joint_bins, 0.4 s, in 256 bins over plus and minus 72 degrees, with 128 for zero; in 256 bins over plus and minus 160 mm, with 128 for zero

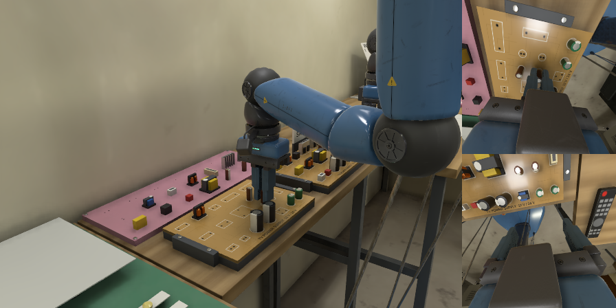R joints 13 -32 137 0 -105 -13, 230 -250 93, 0 0 -100, 0 -100 0, 94. L joints -21 -14 114 0 -101 -69, 332 120 34, 0 0 -100, -100 0 0, 11. Torso joints 744. Camera -67 723 382, 59 -74 -34, -79 -61 -4

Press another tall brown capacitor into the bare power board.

128 128 128 128 128 128 255 127 128 128 128 128 129 16 128
